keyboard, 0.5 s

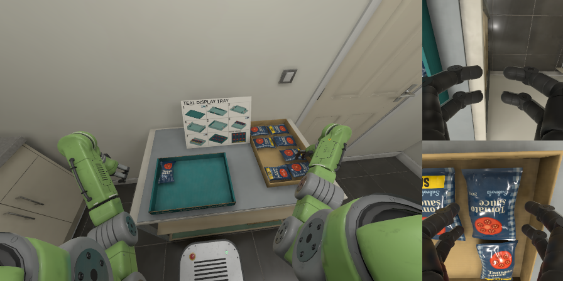R 515 676 397, 0 100 0, 11 0 -99, 86, tips 18 -51 147, 18 51 147, -18 51 147, -18 -51 147. L -430 609 286, 0 100 0, -100 0 -10, 24, tips 19 20 131, 18 -20 131, -18 -20 131, -18 19 130. Base. Camera 744, 0 76 65, 100 0 0

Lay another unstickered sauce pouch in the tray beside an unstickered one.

R> f32
